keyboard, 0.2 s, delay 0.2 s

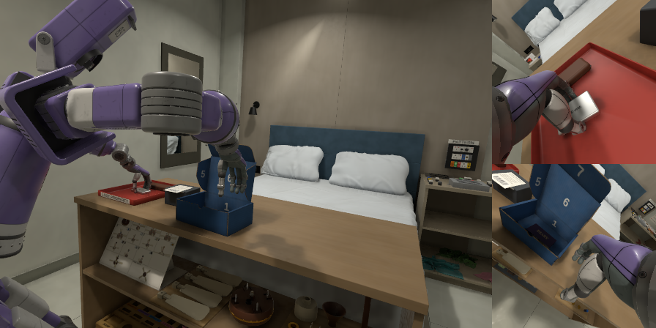R -43 210 823, -3 100 -7, 40 8 91, 68, tips 15 5 125, 21 88 125, 4 88 125, -12 89 122. L -510 373 1380, 0 100 -1, -57 0 -82, 51, tips 16 -12 125, 21 -78 126, 4 -78 125, -13 -78 122. Base. Camera 1192, 1 15 99, 100 -6 0

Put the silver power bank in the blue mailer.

L> r8 x16 thumb 0 -2 -1 middle 0 1 -1 ring 0 1 0
